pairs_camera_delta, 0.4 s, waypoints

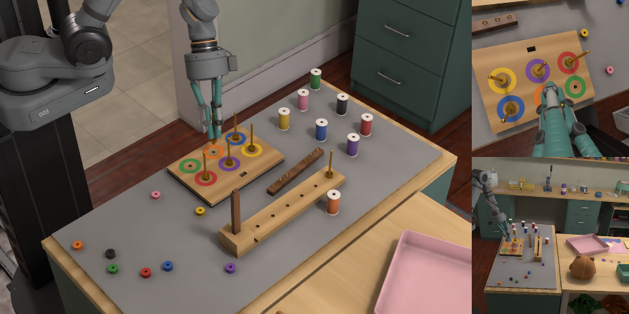R -49 -57 1609, 12 97 21, -34 24 -91, 8. Camera 1136, -2 -74 -67

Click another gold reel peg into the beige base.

position x=-2 y=+13 z=+12 rotation rx=+0.4 ry=-0.1 rz=+0.2 grip=-8
